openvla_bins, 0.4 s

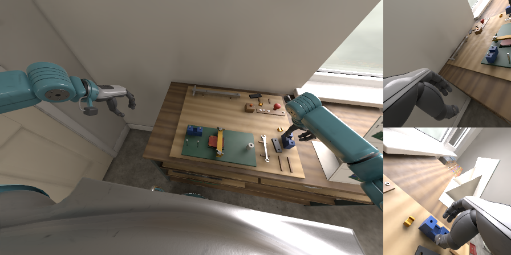R 464 40 575, 0 53 85, 98 17 -11, 41, tips 15 19 124, 24 75 125, 6 75 125. L -258 -70 506, 0 53 85, -49 74 -46, 33, tips 15 -23 124, 23 -70 126, 7 -71 126. Base. Camera 589, 0 -53 -85

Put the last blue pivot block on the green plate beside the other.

129 138 149 128 128 128 109 128 128 128 128 128 128 128 128 128 128 128 128 128 128 128 88 128 128 128 128 128 128 128 128 128 128 128 128
